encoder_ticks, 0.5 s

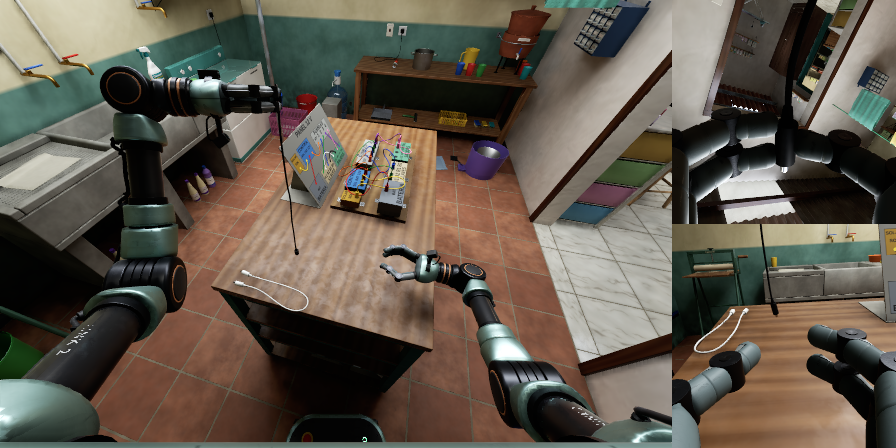R joints 18 15 53 106 -82 -19, 554 -156 114, 31 95 -3, 95 -31 0, 32, tips 0 -25 145, 12 24 146, -12 24 146. L joints 51 15 88 94 -88 -110, 602 98 565, 17 -98 -8, 92 19 -34, 8, tips 0 14 128, 12 -11 130, -12 -11 130. Torso joints 836. Base. Head 0 48. Camera 134 -1 746, 67 0 -74, 0 -100 0
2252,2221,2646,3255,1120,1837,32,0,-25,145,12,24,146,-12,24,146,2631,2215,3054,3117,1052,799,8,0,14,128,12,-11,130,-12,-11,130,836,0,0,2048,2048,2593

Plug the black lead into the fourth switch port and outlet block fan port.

2252,2221,2646,3255,1120,1837,32,0,-25,145,12,24,146,-12,24,146,2654,2074,3079,2974,1048,846,0,0,3,122,12,0,123,-12,-1,125,836,0,0,2048,2048,2593
